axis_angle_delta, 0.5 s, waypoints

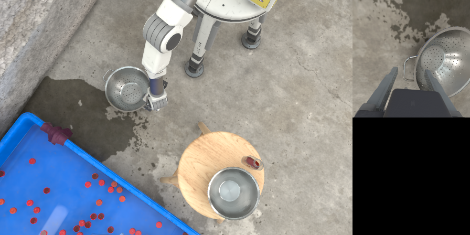R 466 -62 126, 0 -28 -96, -1 -96 28, 60. Camera 612 200 1438, -12 -9 -99, -57 82 -1

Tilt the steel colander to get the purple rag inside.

position: 0.2 -0.9 -3.6; rotation: 0.99 -0.06 -0.12 1.0; gripper: 4.9
